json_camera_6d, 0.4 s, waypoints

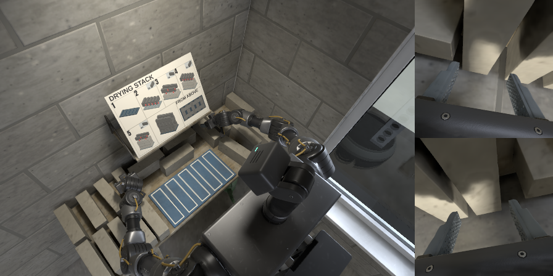R -2 -94 1565, -46 3 89, -74 53 -41, 69. L -425 214 1324, -47 3 88, -72 55 -41, 68. Base. Camera 2068, 5 -56 -83
{"right": {"position": [-0.002, -0.094, 1.565], "rotation": [0.481, 0.848, 0.224, -0.744, 0.530, -0.406], "gripper": 0.069}, "left": {"position": [-0.425, 0.214, 1.324], "rotation": [0.500, 0.832, 0.239, -0.724, 0.553, -0.411], "gripper": 0.068}, "base": [0.000, 0.000, 0.000]}

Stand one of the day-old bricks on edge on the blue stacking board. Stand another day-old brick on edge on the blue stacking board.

{"right": {"position": [-0.002, -0.094, 1.565], "rotation": [0.481, 0.847, 0.225, -0.744, 0.530, -0.406], "gripper": 0.069}, "left": {"position": [-0.419, 0.209, 1.332], "rotation": [0.495, 0.838, 0.228, -0.734, 0.544, -0.407], "gripper": 0.068}, "base": [0.000, 0.000, 0.000]}
